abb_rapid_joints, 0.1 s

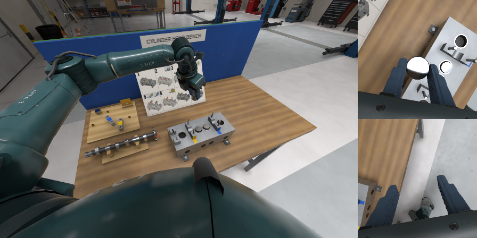R joints 77 80 -40 117 -93 115 62, 376 -418 389, 28 -15 -95, -51 -86 -1, 58. L joints 87 23 -84 87 -101 75 25, 549 20 238, 28 -25 -93, -64 -77 1, 32. Torso joints 462. Base. Head 10 49. Camera 106 14 567, 65 12 -75, 18 -98 0
T_ROB_R: MoveAbsJ [76.7,80.0,-40.2,116.7,-93.0,115.4,61.7], vmax, fine, tool0;
T_ROB_R: g_MoveTo 58.5;
T_ROB_L: MoveAbsJ [87.4,23.0,-83.8,87.4,-101.1,74.9,24.9], vmax, fine, tool0;
T_ROB_L: g_MoveTo 31.6;
Set_torso [461.7];
Set_base [0.0,0.0,0.0];
Set_head [10.1,48.6];

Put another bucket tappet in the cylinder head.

T_ROB_R: MoveAbsJ [76.6,80.1,-40.1,116.7,-92.9,115.3,61.6], vmax, fine, tool0;
T_ROB_L: MoveAbsJ [86.7,14.6,-84.1,81.7,-101.0,73.8,21.2], vmax, fine, tool0;
T_ROB_L: g_MoveTo 0.0;
